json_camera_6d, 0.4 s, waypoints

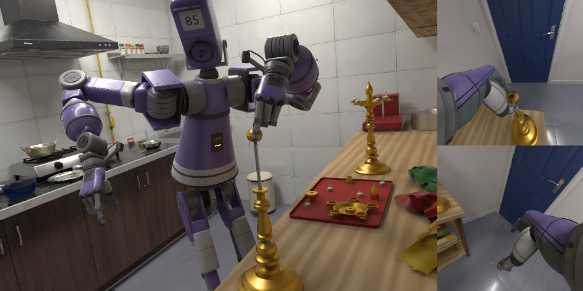R -309 194 948, 37 91 16, -9 21 -97, 52, tips 15 1 124, 15 93 125, 7 43 75, -10 40 66. L 82 -28 744, -23 95 22, 10 -20 97, 16, tips 15 -26 124, 15 -67 125, 7 -45 63, -10 -43 56. Base. Camera 505, -12 -97 -19
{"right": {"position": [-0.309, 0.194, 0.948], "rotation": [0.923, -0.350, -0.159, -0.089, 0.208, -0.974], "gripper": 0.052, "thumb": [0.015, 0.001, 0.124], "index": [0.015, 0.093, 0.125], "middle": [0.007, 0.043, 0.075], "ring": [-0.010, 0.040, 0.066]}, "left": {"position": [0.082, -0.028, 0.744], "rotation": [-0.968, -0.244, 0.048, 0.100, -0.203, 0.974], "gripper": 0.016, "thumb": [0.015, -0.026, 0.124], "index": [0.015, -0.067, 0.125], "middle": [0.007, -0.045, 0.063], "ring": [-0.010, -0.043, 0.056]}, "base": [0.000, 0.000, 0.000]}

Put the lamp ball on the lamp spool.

{"right": {"position": [-0.309, 0.194, 0.948], "rotation": [0.923, -0.351, -0.159, -0.089, 0.207, -0.974], "gripper": 0.052, "thumb": [0.015, 0.001, 0.125], "index": [0.015, 0.093, 0.125], "middle": [0.007, 0.043, 0.075], "ring": [-0.010, 0.040, 0.066]}, "left": {"position": [0.090, 0.028, 0.755], "rotation": [-0.968, -0.244, 0.050, 0.101, -0.201, 0.974], "gripper": 0.001, "thumb": [0.020, -0.060, 0.110], "index": [0.021, -0.034, 0.110], "middle": [0.007, -0.045, 0.063], "ring": [-0.010, -0.042, 0.056]}, "base": [0.000, 0.000, 0.000]}
